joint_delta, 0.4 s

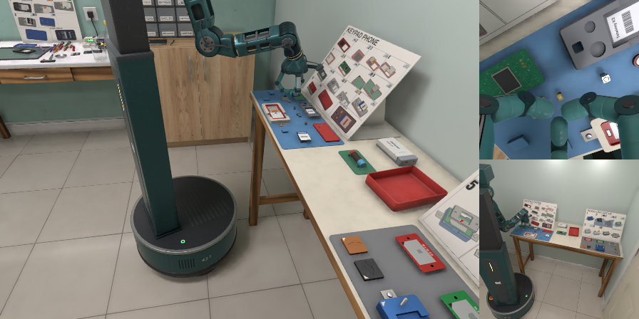R joints 37 9 96 31 -80 129, 424 -193 33, -1 0 -100, -97 -25 1, 10, tips 0 -15 135, 10 6 134, -11 6 134. Torso joints 749. Base. Camera -272 -1011 482, 40 70 -59, 87 -49 2

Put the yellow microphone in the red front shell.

R501498500503502498504t500500501i503502502m497502503 B500500500
